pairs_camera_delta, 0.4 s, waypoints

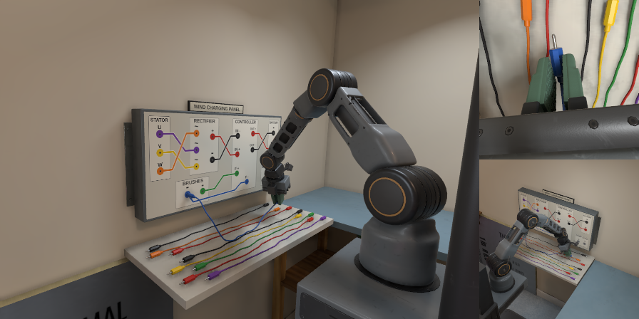R 153 158 1041, 18 87 46, 86 9 -51, 12. Base. Camera 378, 3 -99 -15

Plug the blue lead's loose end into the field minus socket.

position x=-23 y=-14 z=-18 rotation rx=+0.7 ry=-20.5 rz=-2.6 grip=-11 | base forward=+0 left=+0 turn_left=+0.0
